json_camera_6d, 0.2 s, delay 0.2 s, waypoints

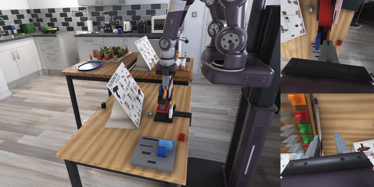R 262 -273 1395, 3 90 43, -13 43 -89, 43. L 130 -32 918, 3 90 43, 96 10 -27, 3. Base. Camera 607, -3 -90 -43
{"right": {"position": [0.262, -0.273, 1.395], "rotation": [0.991, 0.030, -0.127, -0.128, 0.428, -0.895], "gripper": 0.043}, "left": {"position": [0.130, -0.032, 0.918], "rotation": [0.286, -0.416, 0.863, 0.958, 0.100, -0.270], "gripper": 0.003}, "base": [0.000, 0.000, 0.000]}

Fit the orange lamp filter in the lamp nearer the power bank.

{"right": {"position": [0.262, -0.273, 1.395], "rotation": [0.990, 0.035, -0.135, -0.136, 0.429, -0.893], "gripper": 0.043}, "left": {"position": [0.130, -0.032, 0.917], "rotation": [0.286, -0.419, 0.862, 0.958, 0.096, -0.271], "gripper": 0.014}, "base": [-0.001, 0.000, 0.000]}
